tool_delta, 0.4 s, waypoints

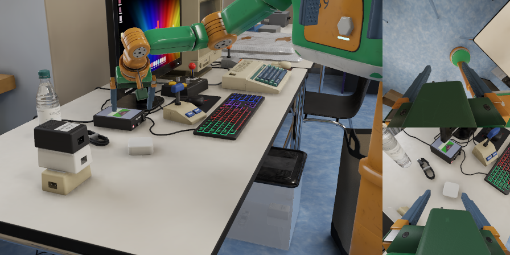R -155 353 1074, -15 81 57, 97 1 24, 80. L 137 49 405, 0 100 0, -41 0 91, 80. Camera 507, 0 36 93, 100 0 0

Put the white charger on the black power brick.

R512523514491497514500 L500500500500500500500
